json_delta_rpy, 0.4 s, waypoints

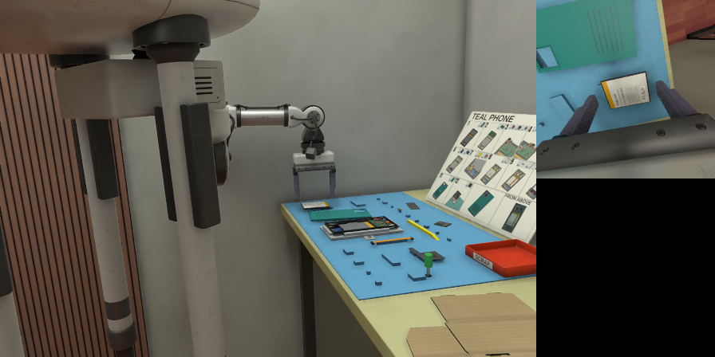R 707 92 46, 0 0 -100, -74 68 0, 90. Base. Camera -228 -652 346, 69 69 -20, 70 -72 -6

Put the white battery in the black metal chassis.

{"arm": {"position": {"x": 1.0, "y": -0.6, "z": -23.6}, "rotation": {"roll": 0.3, "pitch": -0.2, "yaw": 0.0}}}
